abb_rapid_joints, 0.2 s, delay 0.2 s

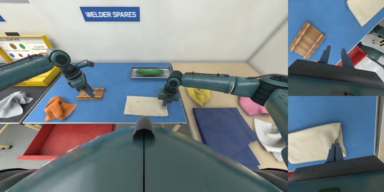R joints 73 37 -95 100 75 -74 69, 438 -127 834, 1 7 -100, -7 -99 -7, 2. L joints 74 64 -79 103 90 -82 -22, 447 288 936, 1 -18 -98, -87 -49 8, 34. Torso joints 415. Base. Head 0 52. Camera 105 0 1336, 62 0 -78, 0 -100 0
T_ROB_R: MoveAbsJ [73.1,36.9,-95.3,100.0,75.0,-73.6,69.5], vmax, fine, tool0;
T_ROB_R: g_MoveTo 1.8;
T_ROB_L: MoveAbsJ [74.4,63.7,-79.3,103.2,90.3,-81.7,-21.8], vmax, fine, tool0;
T_ROB_L: g_MoveTo 34.5;
Set_torso [414.7];
Set_base [0.0,0.0,0.0];
Set_head [0.0,51.5];

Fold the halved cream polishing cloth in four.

T_ROB_R: MoveAbsJ [71.5,39.5,-94.9,100.3,74.8,-70.4,67.1], vmax, fine, tool0;
T_ROB_R: g_MoveTo 17.8;
